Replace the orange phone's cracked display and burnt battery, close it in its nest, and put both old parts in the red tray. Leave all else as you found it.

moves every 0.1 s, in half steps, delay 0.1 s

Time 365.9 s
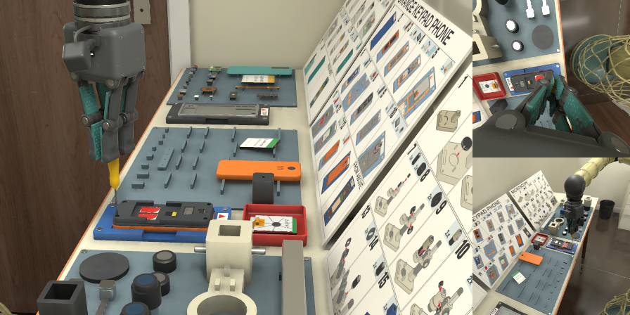C523 R463570428500600500413500550006e426500314

R500504500500582500500e497508499
R500504500498598501500
R501504502498602501500e503506501
R499504503498602501500
R498504501497602499500e501506502
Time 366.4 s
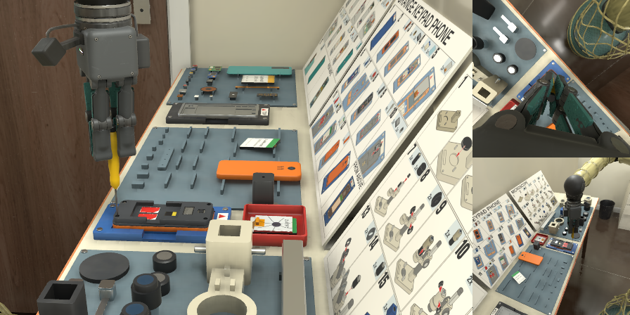C523 R463570428500600500466500594006e426501314

R498504501497602499500
R500504500500602500500e497506499
R500504500500600500500
R501504502498600501500e502506499
R501504502498602501500
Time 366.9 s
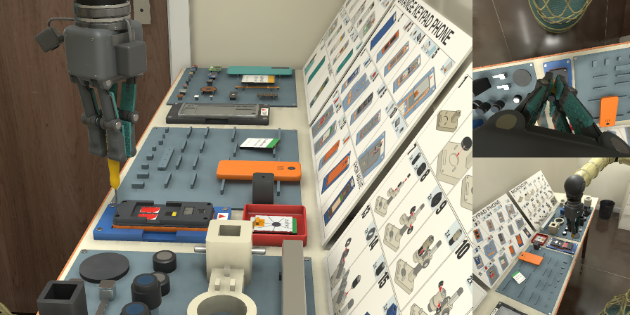C523 R463570428500600500558500582006e426501314

R501506502498602501500e500504500
R498504501497600499500
R498504501497600499500e498508496
R500504500500600500500
R500504500500600500500e497508499
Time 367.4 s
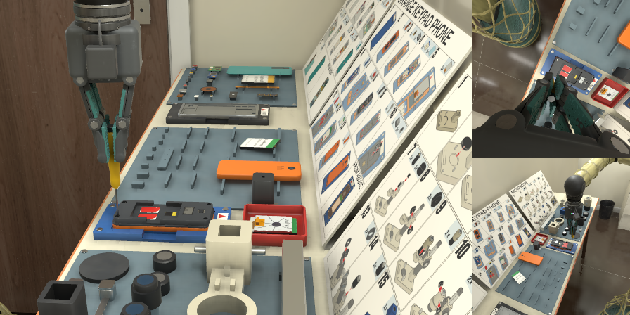C523 R463570428500600500600500500006e426502314

R500504500498600501500
R500504500498600501500e499506498
R498504501498602501500
R498504501497602499500e499506498
R499504503498600501500
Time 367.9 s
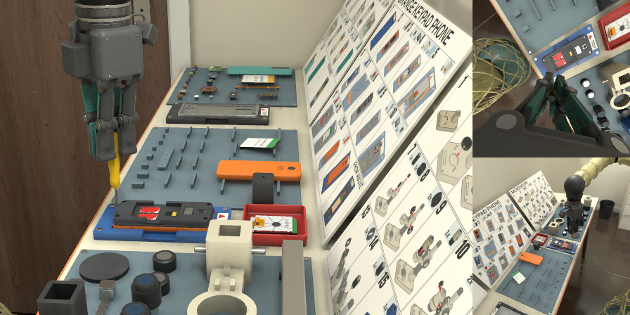C523 R463570428500600500557500418006e426502314

R501504502500600500500e499506498
R500504500500600500500
R498506501500600500500e497506499
R498504501498600501500
R498504501498600501500e499510498
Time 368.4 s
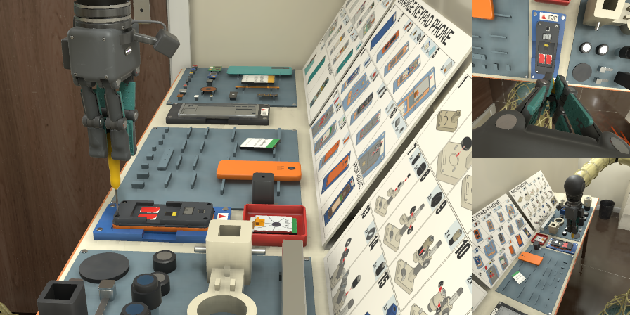C523 R463570428500600500466500406006e426503314

R498504501498600501500
R498504501498600501500e499508498
R498504501500600500500
R498504501500588500500
R499504503501548502500e499506498
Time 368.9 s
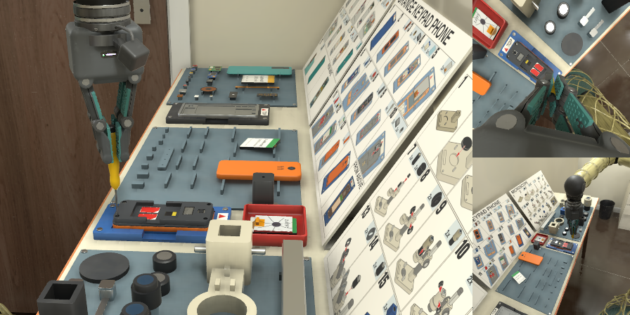C523 R463570428501600500403500474006e426504314

R501504502501514502500
hold
hold
hold
R498498501
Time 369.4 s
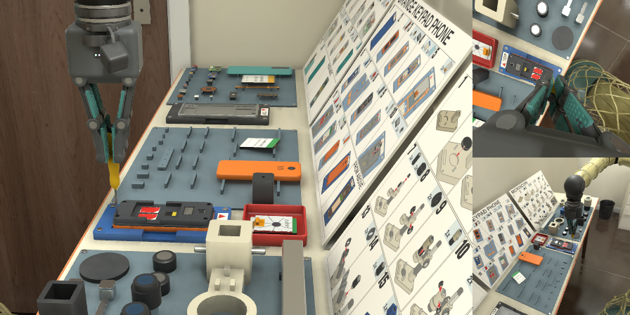C523 R463570428500600500400500496006e426504313

R498494501500492500500
R501494502500456500500
R501496502500418500500e502496499
R501498502502404499500
R500498500502402499500e499500498
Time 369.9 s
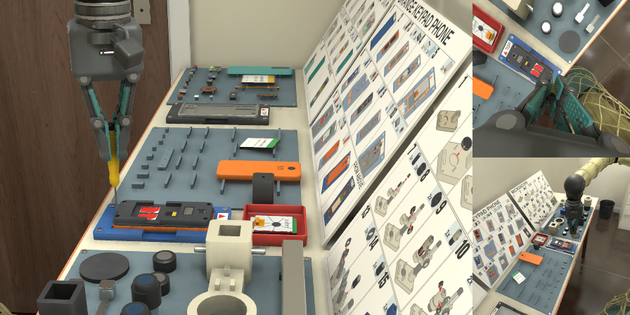C523 R463569428500600500407500464006e426503314

R500498500502400499500
R498500501502400499500e498500501
R498502501500400500500
R500498500500400500500e503502501
R503496501503400501500
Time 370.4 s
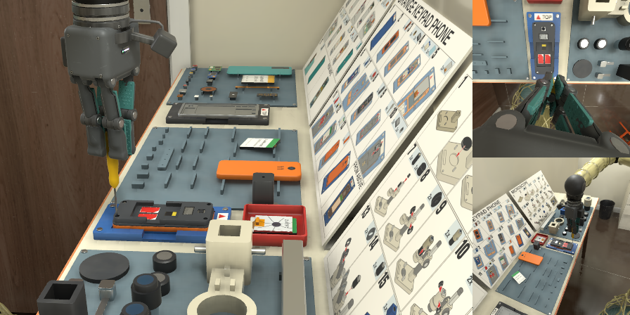C523 R463569428500600500475500403006e425503313

R499502503503400501500e498500501
R499502503502400499500
R500498500502400499500e502500504
R500496500500400500500e503500503
R499502503500400500500
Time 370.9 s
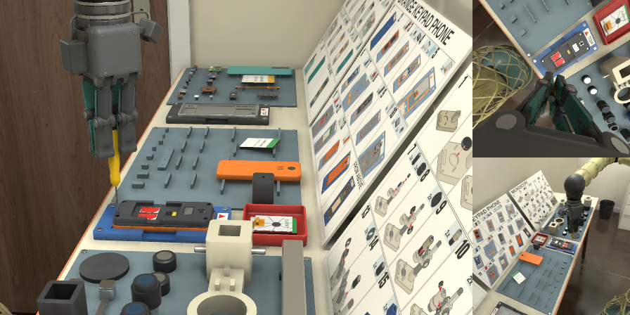C523 R463569428500600500565500424006e426502314

R501500502502400499500e498500501
R500500500502400499500
R500498500502400499500e499502498
R499496503503400501500
R499502503502400499500e498500501
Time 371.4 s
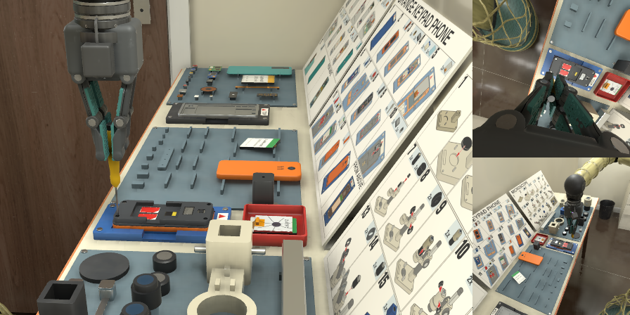C523 R464569428500600500600500509006e426502314

R498502501502400499500
R499498498502400499500e497502499
R501496502502400499500
R499500503500400500500e503500503
R501500502500400500500
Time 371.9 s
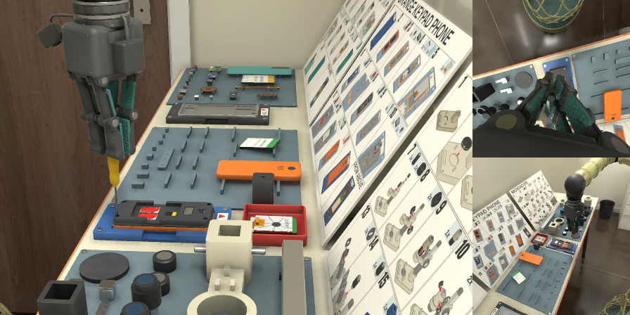C523 R463569428500600500550499587006e426501314

R500500500503400501500e497502499
R498500501503400501500
R500498500502400499500e500502500
R501496502502400499500
R498502501502400499500e497500499
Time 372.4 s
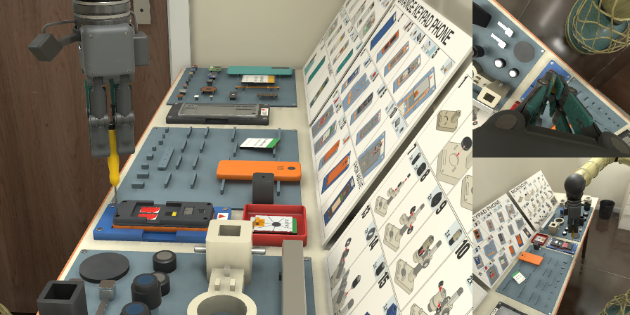C523 R463568428500600500458500591006e426501314

R498502501500410500500
R500500500500448500500
R501500502500484500500
R498508501
R500508500500500500500
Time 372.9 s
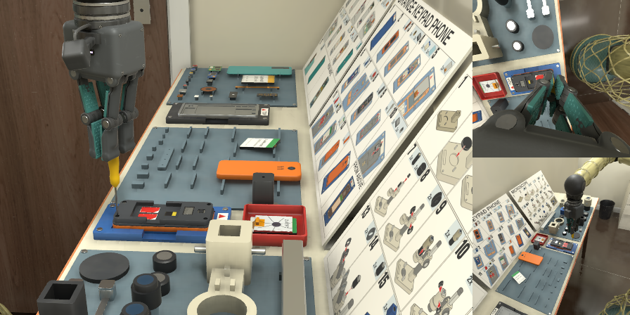C523 R463569428500600500413500550006e426501314

R500506500
hold
hold
hold
R500504500500542500500
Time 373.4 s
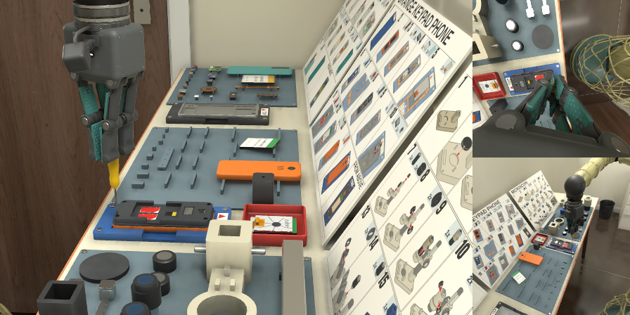C523 R463570428500600500413500549006e426501314

R500504500498584501500e500504500
R500506500498600501500
R500506500498602501500e500504500
R500506500498602501500e502506499
R500506500498602501500
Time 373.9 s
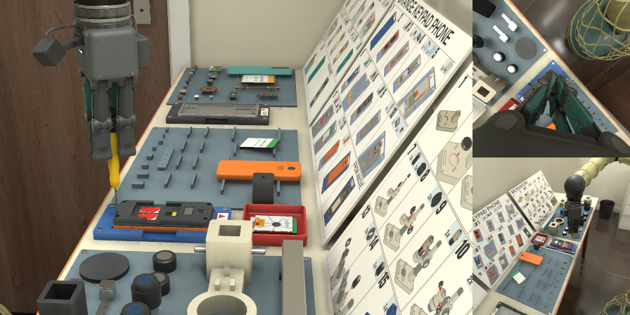C523 R463570428500600500464500593006e426501314

R498506501498602501500e502502504
R499506503497600499500e501508502
R498504501498600501500e500508500
R500506500500602500500
R500506500500602500500e500502500
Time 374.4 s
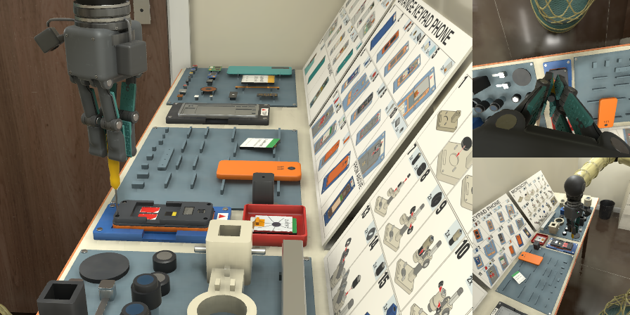C523 R463570428500600500556500583006e426501314

R501506502498602501500
R501506502498602501500e501504502
R500506500498600501500
R500504500499600498500e497510499
R500506500499602498500
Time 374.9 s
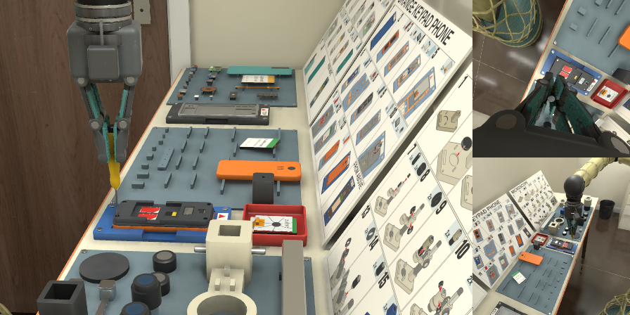C523 R463570428500600500600500502006e426501314

R498506501498600501500e500504500
R501506502498600501500
R500504500498600501500
R500504500500600500500e499508498
R498504501499600498500
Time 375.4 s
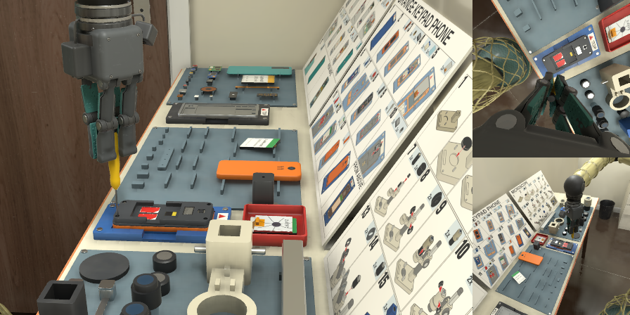C523 R463570428500600500559500419006e426500314

R498506501498602501500e501508502
R500506500498602501500
R500504500498600501500e500506500
R500506500498600501500
R498506501497600499500e499504498
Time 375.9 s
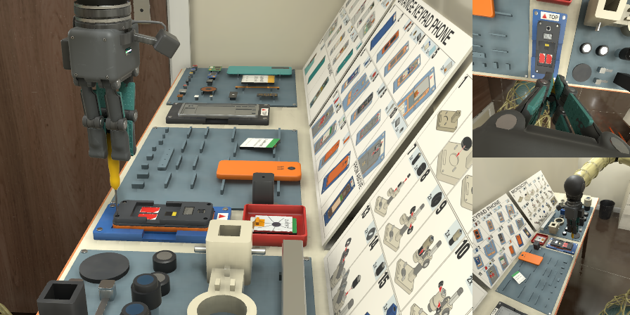C523 R463570428500600500468500405006e426502314

R499504503497600499500
R500504500498600501500e500506500
R500506500500600500500
R498506501500592500500e499504498
R499506503500554500500
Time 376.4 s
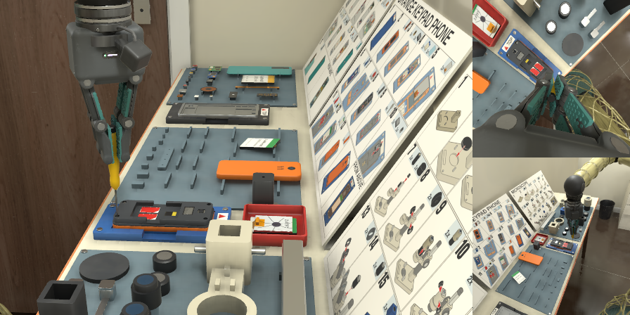C523 R463570428500600500404500471006e426502314

R501506502500518500500
hold
hold
hold
hold
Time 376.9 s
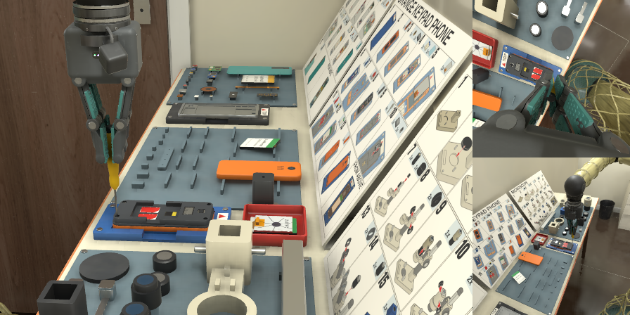C523 R463570428500600500400500496006e426502314

R501498502
R501494502500492500500
R500494500500456500500
R500496500500418500500e499498498
R501496502502404499500
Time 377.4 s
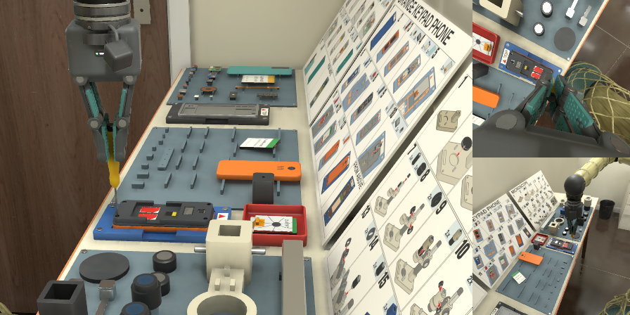C523 R463569428500600500402500482006e426501314

R501498502503400501500e499500498
R500498500501400502500
R498502501500400500500e503500503
R501500502502400499500
R501500502502400499500e498502496
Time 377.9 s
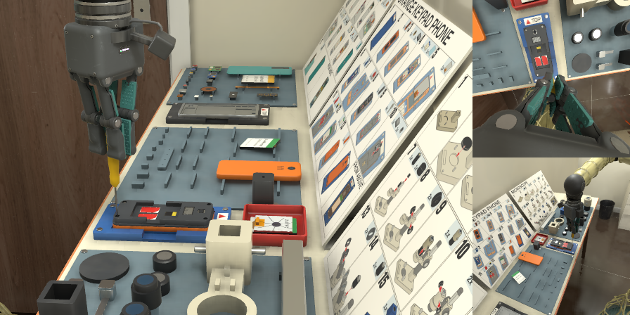C523 R463569428500600500457500410006e426500314

R500500500502400499500
R500498500502400499500e497500499
R501498502500400500500
R498500501500400500500e503502501
R499498503503400501500
